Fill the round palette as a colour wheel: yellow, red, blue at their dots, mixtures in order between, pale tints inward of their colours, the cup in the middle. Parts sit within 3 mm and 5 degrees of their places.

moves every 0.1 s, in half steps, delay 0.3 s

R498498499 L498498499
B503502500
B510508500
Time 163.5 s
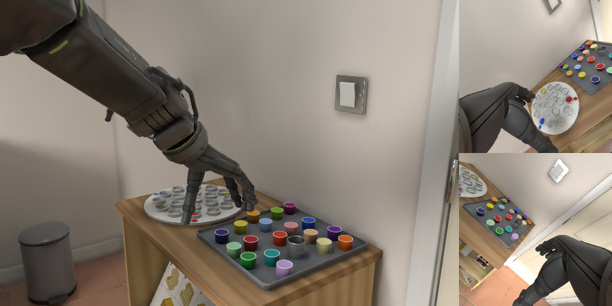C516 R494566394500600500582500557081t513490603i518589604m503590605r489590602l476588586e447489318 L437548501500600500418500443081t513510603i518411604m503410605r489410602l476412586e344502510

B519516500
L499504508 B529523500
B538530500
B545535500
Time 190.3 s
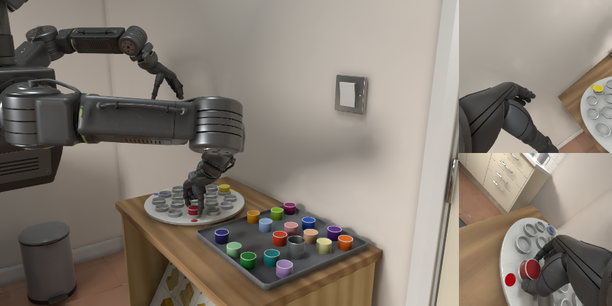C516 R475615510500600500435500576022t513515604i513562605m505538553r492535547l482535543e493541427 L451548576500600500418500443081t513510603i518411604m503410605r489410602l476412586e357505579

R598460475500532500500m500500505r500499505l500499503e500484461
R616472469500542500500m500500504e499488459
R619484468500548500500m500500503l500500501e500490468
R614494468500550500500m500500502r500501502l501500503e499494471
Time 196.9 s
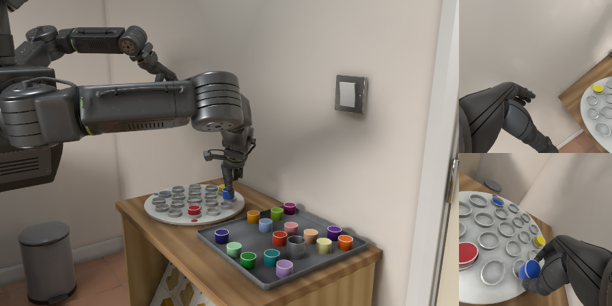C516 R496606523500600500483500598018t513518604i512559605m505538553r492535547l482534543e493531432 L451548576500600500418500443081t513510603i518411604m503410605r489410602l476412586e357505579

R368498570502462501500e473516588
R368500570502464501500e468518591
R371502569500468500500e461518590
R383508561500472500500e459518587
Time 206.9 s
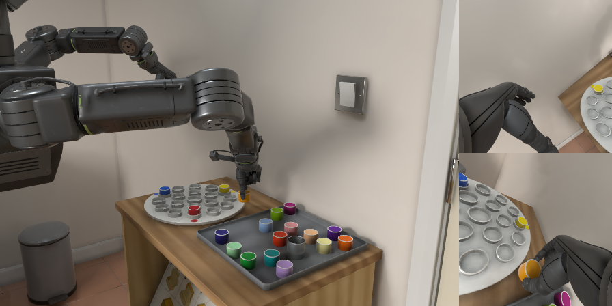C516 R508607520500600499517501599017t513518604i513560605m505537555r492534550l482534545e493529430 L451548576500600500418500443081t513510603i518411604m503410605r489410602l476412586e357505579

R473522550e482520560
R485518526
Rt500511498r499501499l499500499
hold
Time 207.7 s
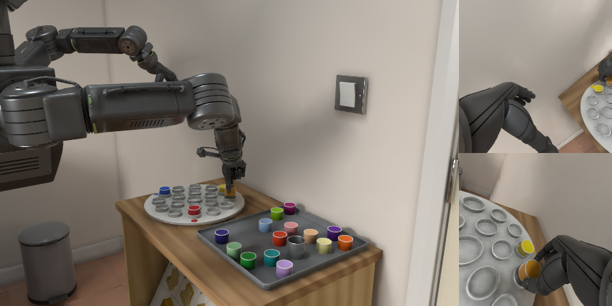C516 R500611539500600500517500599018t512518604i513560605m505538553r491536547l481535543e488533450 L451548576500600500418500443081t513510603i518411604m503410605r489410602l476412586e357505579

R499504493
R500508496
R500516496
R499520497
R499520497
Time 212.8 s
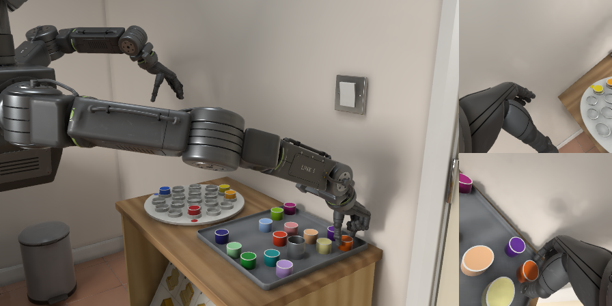C516 R567616466500600501576500565028t513511604i513567605m505537562r492533555l482533549e492543412 L451548576500600500418500443081t513510603i518411604m503410605r489410602l476412586e357505579

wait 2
Rt500503500i500498501l501499501
Rt500505500i500496501
R496500499t500505500i500495500
Rt500505500i500494500
Rt500504500i500494500
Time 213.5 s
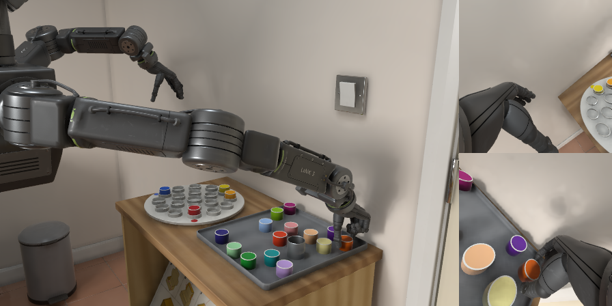C516 R567617466500600500576500565027t513512605i513566605m505537562r492533555l482533550e492544412 L451548576500600500418500443081t513510603i518411604m503410605r489410602l476412586e357505579

Rt500504500i500495500
R497496501t500503499
R497494501t500508498i501492498m500500498r500501498l500500498
R496484500t501512497i502488496m500500497r500500497
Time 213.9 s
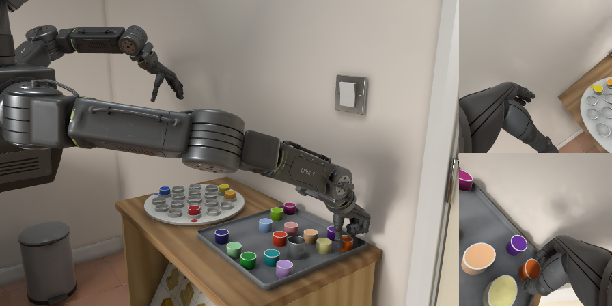C516 R567617466500600501576500565019t513517605i513561606m505537562r492533556l482532550e492544412 L451548576500600500418500443081t513510603i518411604m503410605r489410602l476412586e357505579

R492474503i502488497l501500498
R480458511500498500500t501513497i501488497m500500497r500500498l501500498
R466448525500492500500t501513498r500500498
R440448547500484500500m500500497r500500498l500500498
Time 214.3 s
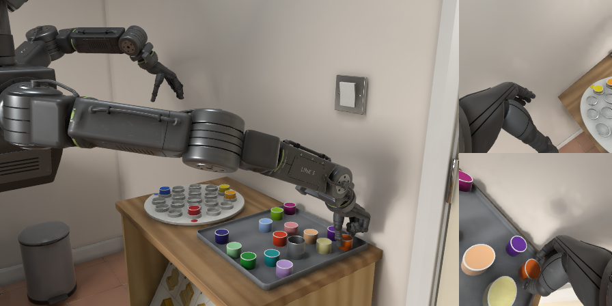C516 R567616466500600500576500565018t513518604i513559605m505537560r492534553l482533549e492544412 L451548576500600500418500443081t513510603i518411604m503410605r489410602l476412586e357505579

R416456570500474500500
R397470584500464500500m500500497r500500498l500500498e500466496 Le504498500
R388484591500458500500
R386492594500454500500
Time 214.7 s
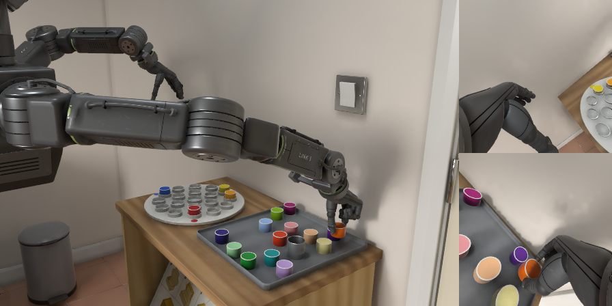C516 R562609470500600500573500568017t513518605i512559605m505537557r492533551l482533546e492538409 L451548576500600500418500443081t513510603i518411604m503410605r489410602l476412586e357505579

R385496594499452502500m500501498r500501498l500501499
R387498593499450502500
R388498591501448503500e507504535
R391498590502448501500e506508543
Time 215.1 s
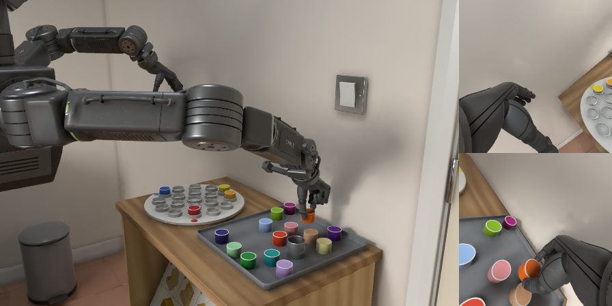C516 R546607484501600500557500582017t513518605i512559605m505537554r492533550l482533545e492534409 L451548576500600500418500443081t513510603i518411604m503410605r489410602l476412586e357505579

R391498590502448501500t500512497r500501499l500501499e505504545
R388500591502450501500
R387498593500450500500
R386500594500452500500
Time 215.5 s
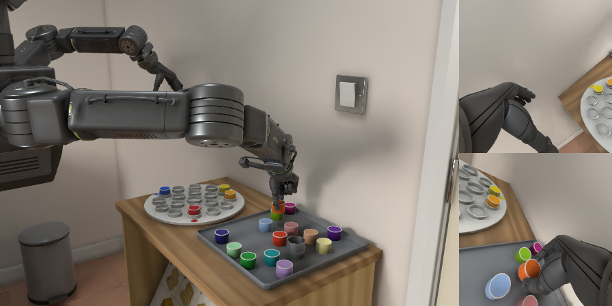C516 R529607498500600500533500594018t513518605i512559605m505538553r492534548l482534544e493534413 L451548576500600500418500443081t513510603i518411604m503410605r489410602l476412586e357505579

R387502593500456500500e499516573
R397508584502462501500r499501499e497514576
R411514572501472503500
R434520551502482501500
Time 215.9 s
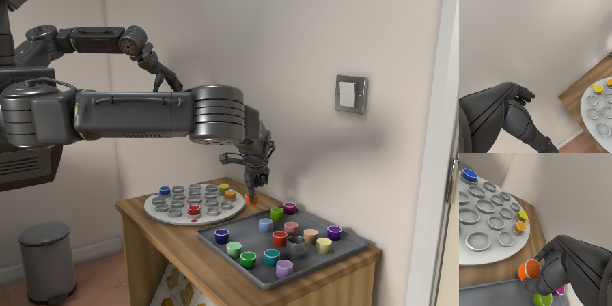C516 R512607513500600500508500600018t512518604i512559605m505538553r492535547l482535543e493535421 L451548576500600500418500443081t513510603i518411604m503410605r489410602l476412586e357505579

R457524532502490501500
R476520516
hold
hold
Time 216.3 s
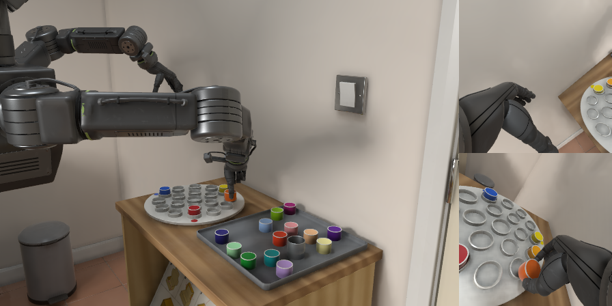C516 R499609523500600500493500600018t512518604i512559605m505538553r491536547l482535543e493537432 L451548576500600500418500443081t513510603i518411604m503410605r489410602l476412586e357505579

hold
hold
R499502497
R499506497
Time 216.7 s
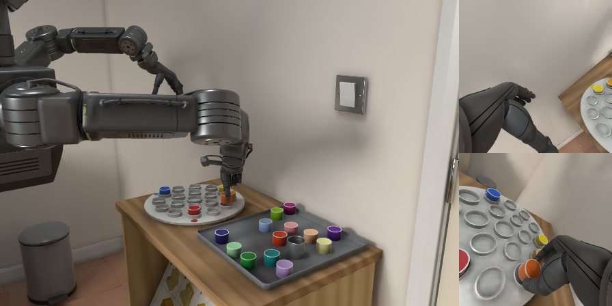C516 R497611525499600501491499600018t512518604i512559605m505538553r491536547l482535543e492538434 L451548576500600500418500443081t513510603i518411604m503410605r489410602l476412586e357505579

R499514497
R499520497
R499520497
R496518499
hold
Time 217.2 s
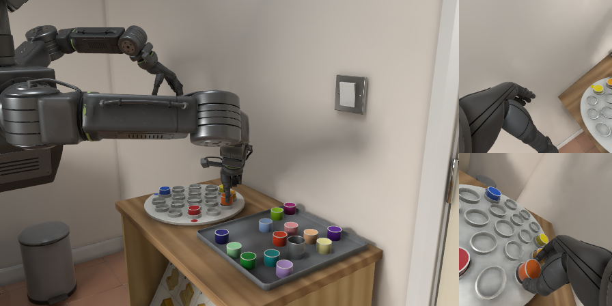C516 R498613525499600501491499600018t512518604i512559605m505538553r491536547l482535543e492539434 L451548576500600500418500443081t513510603i518411604m503410605r489410602l476412586e357505579

R498506499
hold
hold
hold
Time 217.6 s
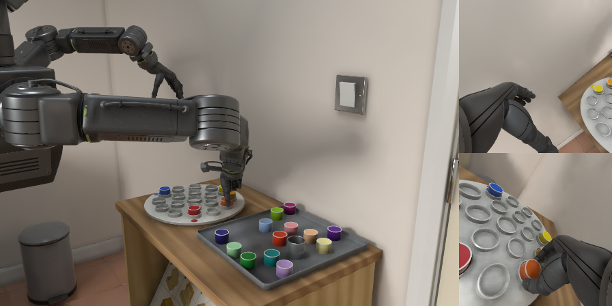C516 R497615525499600501491499600018t512518604i512559605m505538553r491536547l482535543e492541435 L451548576500600500418500443081t513510603i518411604m503410605r489410602l476412586e357505579

hold
R499502497t500506499i501494499
Rt499500500i500499500
Rt500499500i500501500
R499500497t500498500i500502500
R500488496t500498500i500502500
R501474492t500497500i500502500
R511458478t500496500i500505500m500499503r500499503l500500501
R520448461500502500500m500500505l500499505
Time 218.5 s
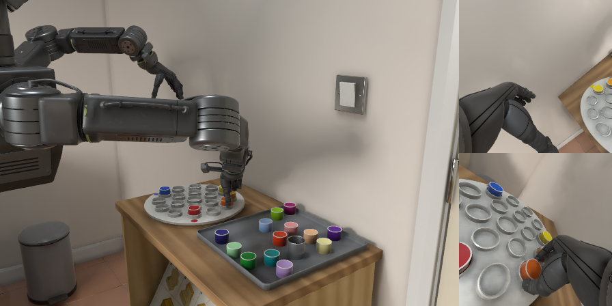C516 R497616525500600501491499600021t512516604i512561605m505538553r491536547l482535543e492541435 L451548576500600500418500443081t513510603i518411604m503410605r489410602l476412586e357505579

R539450430500504500500m500500505r500499506e507472429
R555458401500508500500m500500505r500500504l500499502e505478412
R569472381500512500500m500499504r500500502l500500501e501486397
R576486371498514499500m500499504r500500502l501500501e495498395
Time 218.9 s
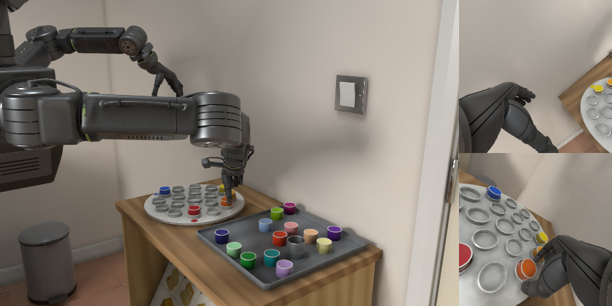C516 R499611523500600501491499600026t512513604i512566605m505537556r491535549l481534545e493539431 L451548576500600500418500443081t513510603i518411604m503410605r489410602l476412586e357505579

R577494367498514499500i501500500e489504394
R578498365498514499500l501500501e484508401
R578500365498514499500r500500501l500500501e480510406
R576502369500514500500e478512416
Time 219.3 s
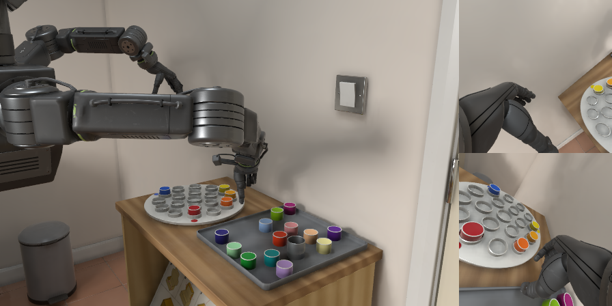C516 R508606507500600501497499600027t512512604i512567605m505536561r491535553l481533548e493536416 L451548576500600500418500443081t513510603i518411604m503410605r489410602l476412586e357505579

R568512381500512500500l500500501e478516431
R558520398r500499501e485518453
R542526428498506499500
R526530452
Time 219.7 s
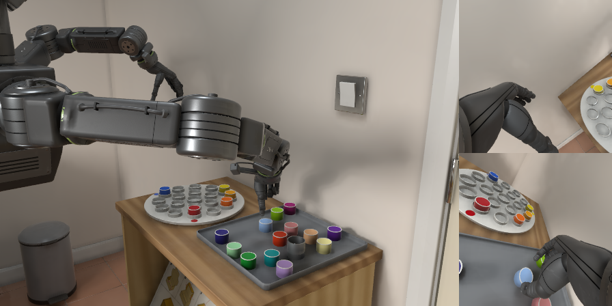C516 R521606487500600500504500600027t512512604i513567605m505536563r491534555l482533549e490537401 L451548576500600500418500443081t513510603i518411604m503410605r489410602l476412586e357505579

R512522475l501499500
R504512489
R500504496500500500500
hold
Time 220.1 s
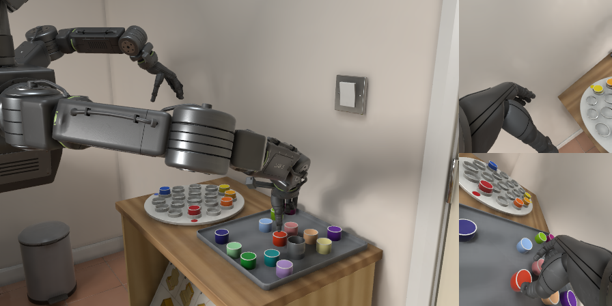C516 R529610474500600500508500600027t512512604i513567605m505536563r491534556l482533550e488539394 L451548576500600500418500443081t513510603i518411604m503410605r489410602l476412586e357505579

hold
hold
R497510501
R497522503
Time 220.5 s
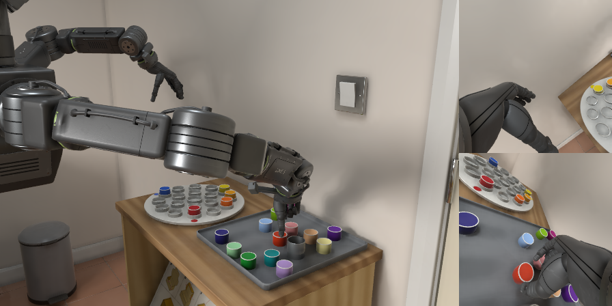C516 R530611472500600500508500600027t512512604i513567605m505536563r491533556l482532550e488540394 L451548576500600500418500443081t513510603i518411604m503410605r489410602l476412586e357505579

R497530501
R497530501
R498522499
hold
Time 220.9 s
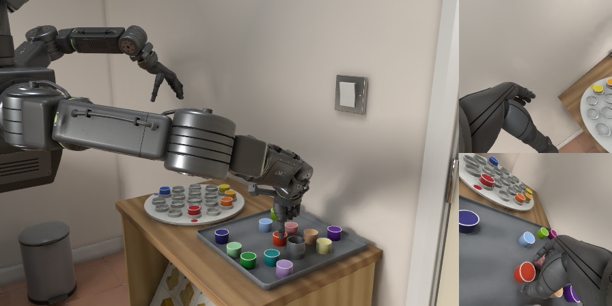C516 R530613472500600500508500600027t512512604i513567605m505536563r491533556l482532550e488541394 L451548576500600500418500443081t513510603i518411604m503410605r489410602l476412586e357506579

hold
hold
hold
Rt501503500i500498500
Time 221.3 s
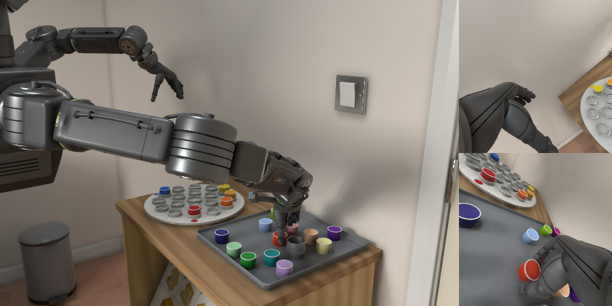C516 R530617472500600500508500600027t512512604i513567605m505536563r491533556l482532550e488543395 L451548576500600500418500443081t513510603i518411604m503410605r489410602l476412586e357505579

R498500499t501505500i500495500
hold
Rt500504500i500496500
Rt500504500i500496500
Ri500496500
Rt500502500i500498500
R497494501t500506499i500494499m500500498r500501499l500501499
R497486501t501511498i501490498m500500497r500500497l500500498
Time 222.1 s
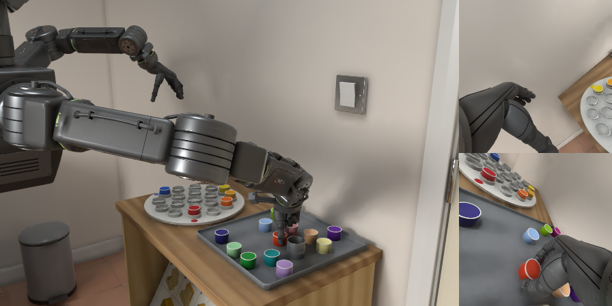C516 R530617472500600500508500600019t513517605i513561605m505536563r491533556l482532550e488543396 L451548576500600500418500443081t513510603i518411604m503410605r489410602l476412586e357506579

R494474504i501489497
R484458513500498500500t501513497i502487497m500500497l501500498
R469448529500494500500m500500497r500500498l501501498
R444448553500486500500r500500498
R422456576500480500500m500500497r500500498l500500498e511478530
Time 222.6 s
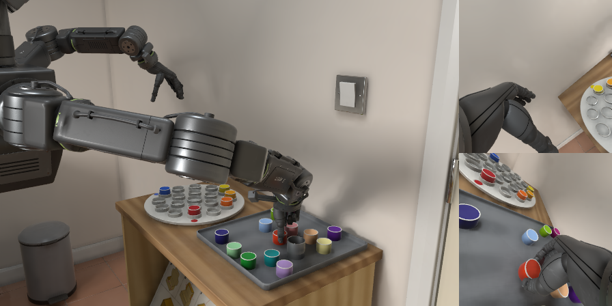C516 R530616473500600500508500600017t513518604i513560605m506536560r491533553l482533548e488542395 L451548576500600500418500443081t513510603i518411604m503410605r489410602l476412586e357506579

R407470592500472500500e517478548
R399482601500468500500m500500497r500500498l500500498
R395494604500464500500
R393496604500462500500
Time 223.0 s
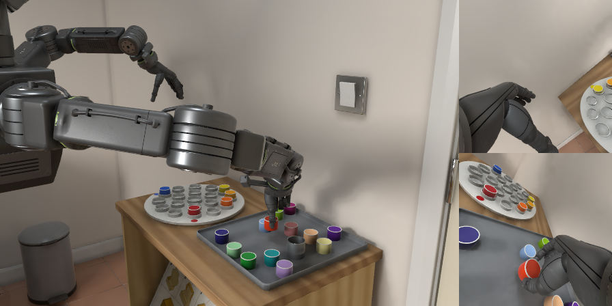C516 R523608479500600500503500600017t513519604i513560605m506536557r492533551l482533546e489539396 L451548576500600500418500443081t513510603i518411604m503410605r489410602l476412586e357505579

R393500604500462500500m500501499r500501498l500501499
R394502602502464501500e512504593
R404508593502470501500
R418514579502478501500
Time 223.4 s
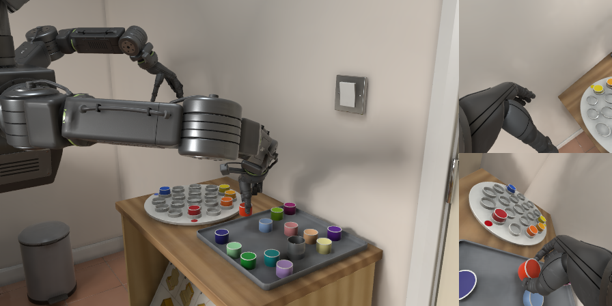C516 R508607495500600500485501599017t513519604i513560605m506536554r492533549l482533544e492537406 L451548576500600500418500443081t513510603i518411604m503410605r489410602l476412586e357506579

R440522558
R460524536500492500500
R477518519
hold
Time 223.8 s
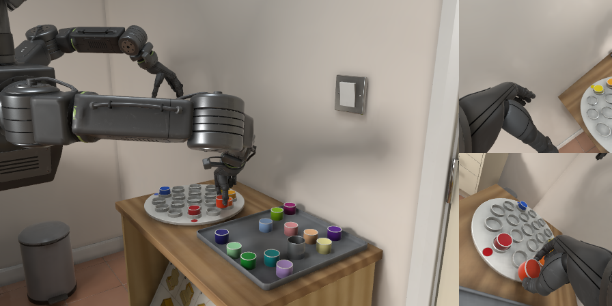C516 R493608510500600500469500595017t513519604i513560605m506537553r492534548l482534543e493538419 L451548576500600500418500443081t513510603i518411604m503410605r489410602l476412586e357505579

R496504500502500501500
hold
hold
hold
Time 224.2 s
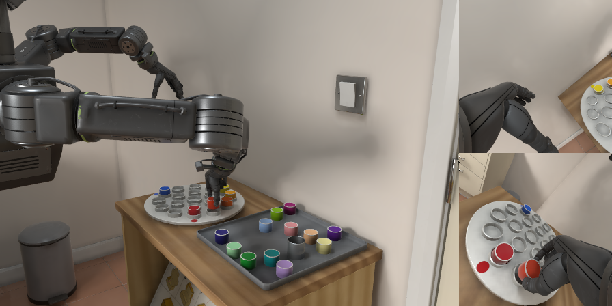C516 R488611515500600499465501594017t513519604i513560605m506537553r492534548l482534543e493540425 L451548576500600500418500443081t513510603i518411604m503410605r489410602l476412586e357505579

hold
R501500496
R501504496
R501508496
R499514497
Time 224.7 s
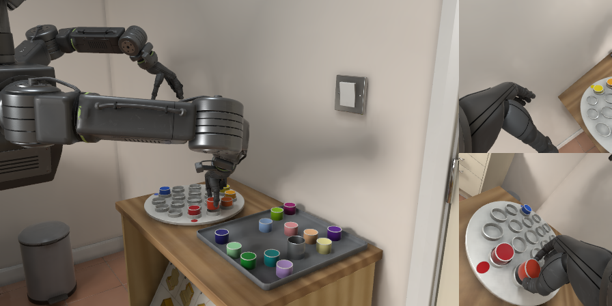C516 R488611515500600500465500594017t513519604i513560605m506537553r492534548l482534543e493540425 L451548576500600500418500443081t513510603i518411604m503410605r489410602l476412586e357505579

R498518499
R498518499
R498516499
hold
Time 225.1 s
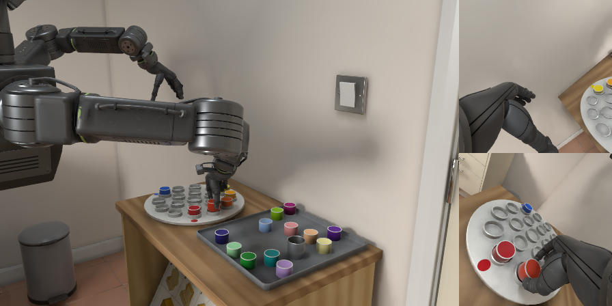C516 R489613514500600500465500594017t513519604i513560605m506537553r492534548l482534543e493541424 L451548576500600500418500443081t513510603i518411604m503410605r489410602l476412586e357505579

hold
hold
hold
R499500497t500506499i500494499r500501500
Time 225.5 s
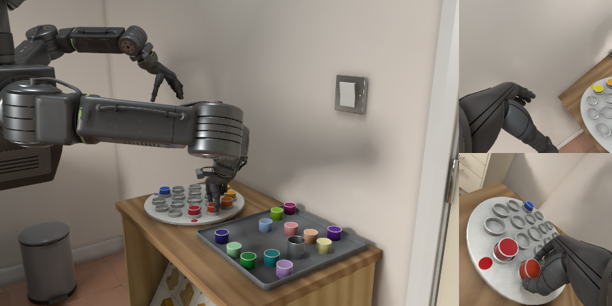C516 R488615514500600500465500594017t513519604i513560605m506537553r492534548l482534543e493543425 L451548576500600500418500443081t513510603i518411604m503410605r489410602l476412586e357505579

R499502497t500499500i500499500r500500499
Ri500501500r500499500
R499498497t500499500i500502500r500499500
R501488498t500498500i500502500
R507476499t500497500i500502500
R522464500499504497500t500495500i500504500m500499503r500500502l500499502e503478503
R542458502500508494500m500500505r500501504l500499504e503474503
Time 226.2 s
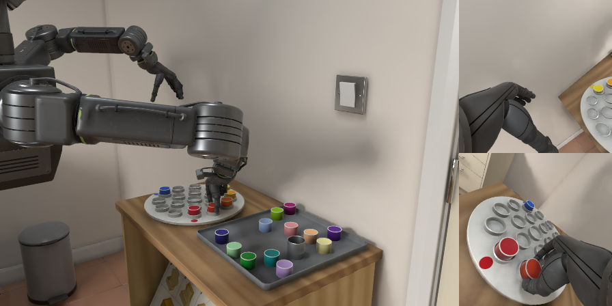C516 R488616514500600500465500594020t513517604i513562605m506537553r492534548l482534543e493543425 L451548576500600500418500443081t513510603i518411604m503410605r489410602l476412586e357505579

R572462503500518489500m500500505r500500504
R600468504502526484500m500500505
R613480503502534479500m500500504r500500502l500500501
R618488502503538475500m500500503r500500502l500500501
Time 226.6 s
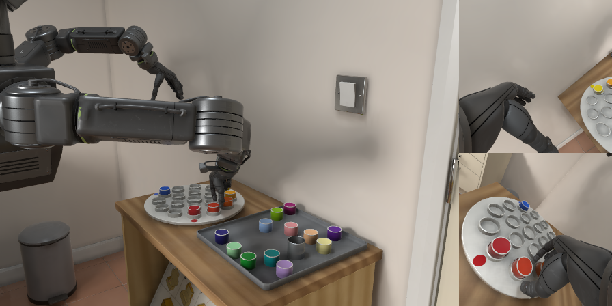C516 R492611515501600500468500595027t513512604i513566605m506537557r492534551l482533546e493540425 L451548576500600500418500443081t513510603i518411604m503410605r489410602l476412586e357505579

R617494504502540475500l500500501e499482523
R616496506502540473500r500500502l500500501e498480536
R618500507502542473500r500500502l501499502
R620502507502540473500m500500501
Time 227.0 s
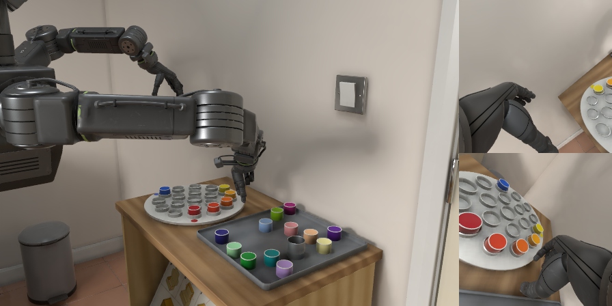C516 R510608515511599500484502599027t513512604i513566605m506537561r492534553l482533548e493537425 L451548576500600500418500443081t513510603i518411604m503410605r489410602l476412586e357505579

R613508504503536477500
R600512504503528482500
R575518502501518487500
R551520501501512492500
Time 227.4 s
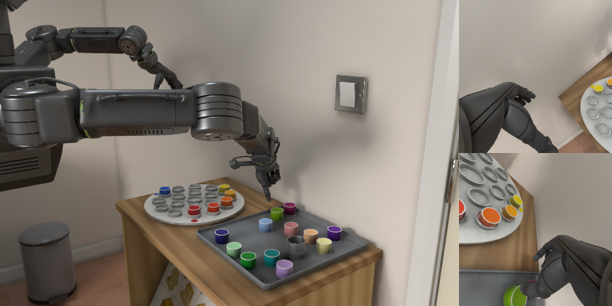C516 R528608517524597497506502600027t513512604i513566605m506537562r492534555l482532550e493535430 L451548576500600500418500443081t513510603i518411604m503410605r489410602l476412586e357505579

R526516500
hold
hold
R499500497501500498500
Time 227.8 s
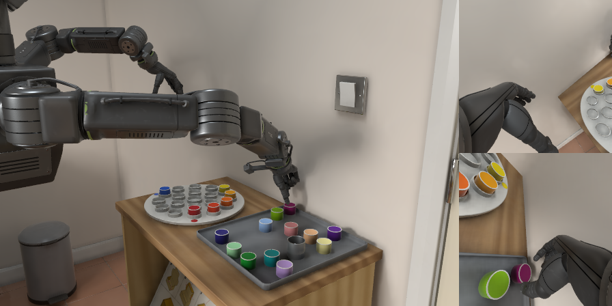C516 R540611517529595495516501599027t513512604i513566605m506537563r492534555l482532550e492539436 L451548576500600500418500443081t513510603i518411604m503410605r489410602l476412586e357505579

hold
hold
R499510497
R499520497
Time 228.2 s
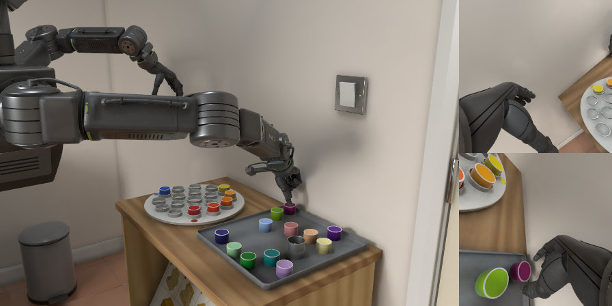C516 R542611517530595495517500599027t513512604i513566605m506537563r492534555l482532550e492540437 L451548576500600500418500443081t513510603i518411604m503410605r489410602l476412586e357505579

R499528497
R498528499
R498522499
hold
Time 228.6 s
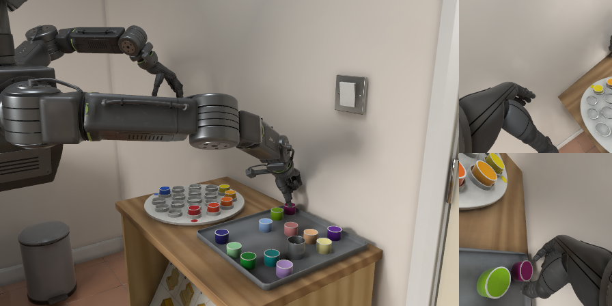C516 R542613517530595495517500599027t513512604i513566605m506537563r492534555l482532550e492541437 L451548576500600500418500443081t513510603i518411604m503410605r489410602l476412586e357505579

hold
hold
hold
Rt500503500i500497500
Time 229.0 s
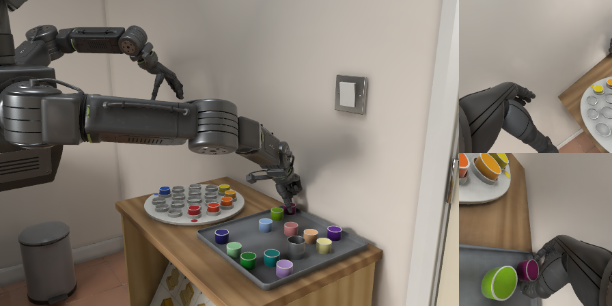C516 R542617517530595495517500599027t513512604i513566605m506537563r492534555l482532550e491543438 L451548576500600500418500443081t513510603i518411604m503410605r489410602l476412586e357505579

R497500497t500505500i500495500
Rt500505500
Rt500504500i500495500
Rt500504500i500495500
Rt500504500i500495500
R496496499t500503499i500497499
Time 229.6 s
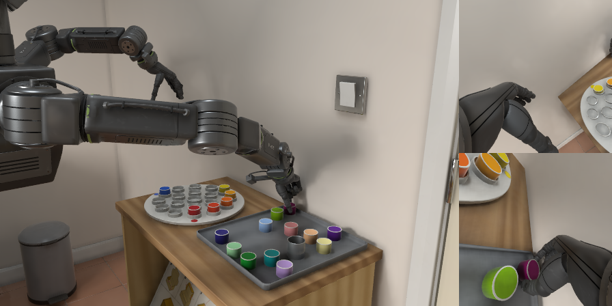C516 R542617517530595495517500599021t513516604i513562605m506537563r492534555l482532550e491544438 L451548576500600500418500443081t513510603i518411604m503410605r489410602l476412586e357505579

R496494499t501507498i501493498m500500498r500500498l500501499
R496484499t501512498i502488497m500500497l500500498
R490472498r500500497l501500498e503478497
R474458496500496500500m500500497l501500498e506458485
R452448496500490500500r500500498l501500498e509450473
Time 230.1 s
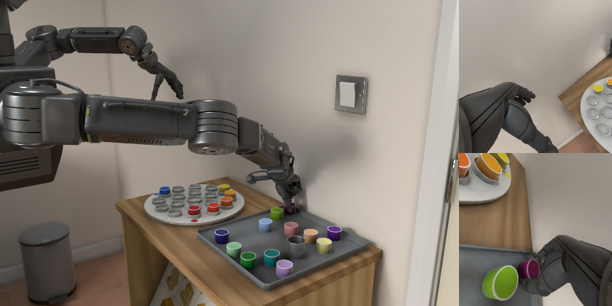C516 R542617517530595495517500599019t513517604i513560605m506537562r492534555l482533550e491544438 L451548576500600500418500443081t513510603i518411604m503410605r489410602l476412586e357505579

R415450492500478500500m500500497r500500498l500500498e510446454
R381458491500466500500e508450449
R361472487500456500500m500500497r500500498l500500498e506458448
R353484486499450502500
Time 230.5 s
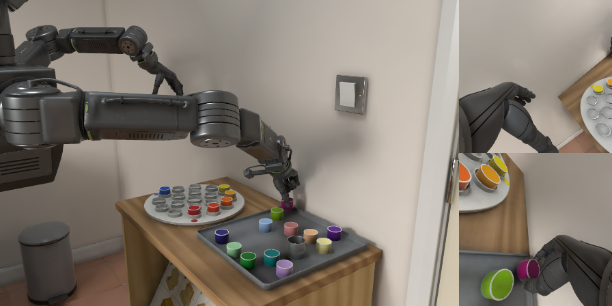C516 R539612517531595495515500599018t513518605i514559605m506537558r492534552l483533547e492538436 L451548576500600500418500443081t513510603i518411604m503410605r489410602l476412586e357505579

R354494487499446502500t501512497m500500498r500500498l500501498
R358498488499446502500
R363500488499444502500m500501498r499501498
R364498488499444502500e500494489
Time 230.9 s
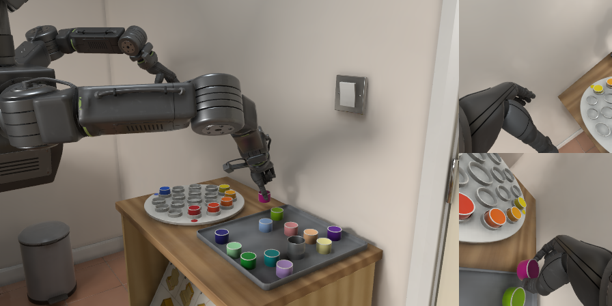C516 R521607516532595501496500600018t513518605i514559605m506537555r492533550l483533545e493531428 L451548576500600500418500443081t513510603i518411604m503410605r489410602l476412586e357505579

R364498488499444502500e500492496
R362498490500446500500e500496500
R354500488500446500500e500498506
R352504488501448503500e500500517
